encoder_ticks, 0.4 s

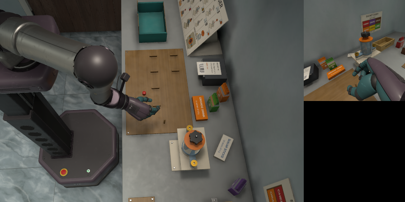R joints 35 75 11 121 -16 -67 41, 487 -80 179, 54 45 -71, 65 -76 2, 17, tips 15 25 124, 16 69 126, 6 43 74, -10 40 66, -22 39 59. Torso joints 944. Base. Camera 437 -541 1163, 4 43 -90, 100 -6 1
2451,2897,2173,3422,1863,1288,2515,17,15,25,124,16,69,126,6,43,74,-10,40,66,-22,39,59,944,0,0,2048

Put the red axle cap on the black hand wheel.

2395,3093,2167,3365,1842,1164,2459,16,15,25,124,15,69,126,7,44,74,-10,40,66,-21,40,59,944,0,0,2048
